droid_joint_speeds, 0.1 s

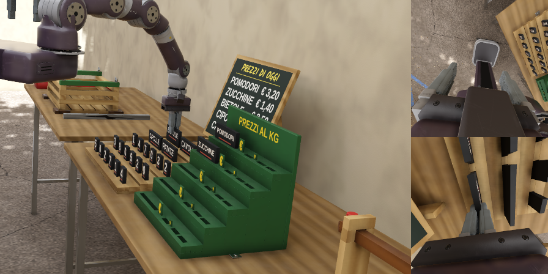R joints 16 77 10 53 0 40 -60, 564 -330 101, 1 0 -100, -70 71 -1, 9. L joints -9 -2 0 129 0 53 9, 318 146 454, 0 0 -100, 0 -100 0, 94. Torso joints 871. Base. Camera -1290 -1150 545, 91 34 -22, 37 -92 9

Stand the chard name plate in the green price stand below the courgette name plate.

[0.03, -0.79, 0.16, 0.61, 0.00, 0.02, -0.03, 1.00, 0.00, 0.00, 0.00, 0.00, 0.00, 0.00, 0.00, 0.00, 0.000, 0.000, 0.000, 0.00]
